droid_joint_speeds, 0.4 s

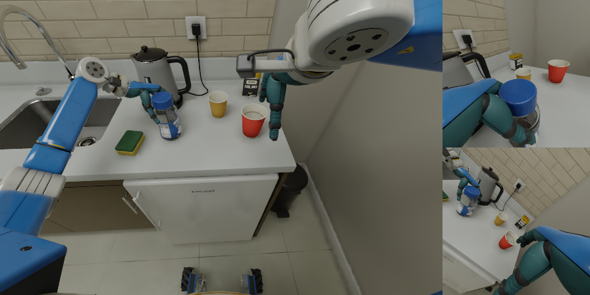R joints 91 64 -51 136 -98 101 -91, 426 -89 263, 0 0 -100, 100 0 0, 96, tips 15 -12 123, 21 106 124, 4 106 125. L joints 42 43 -10 78 86 -82 1, 629 204 102, -29 -50 -82, -87 50 0, 70, tips 15 -3 126, 20 -88 126, 4 -87 125. Torso joints 607. Base. Head 1 49. Camera 132 2 494, 66 1 -75, 2 -100 0

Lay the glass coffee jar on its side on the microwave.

[0.00, 0.00, 0.00, 0.00, 0.00, 0.00, 0.00, 0.00, 0.000, 0.000, 0.000, 0.000, 0.000, 0.000, 0.000, 0.000, 0.000, -0.01, 0.00, 0.00, 0.03, 0.00, 0.00, 0.02, 0.42, 0.000, 0.000, 0.000, 0.000, 0.000, 0.000, 0.000, 0.000, 0.000, 0.000, 0.000, 0.000, 0.000, 0.00, 0.00]
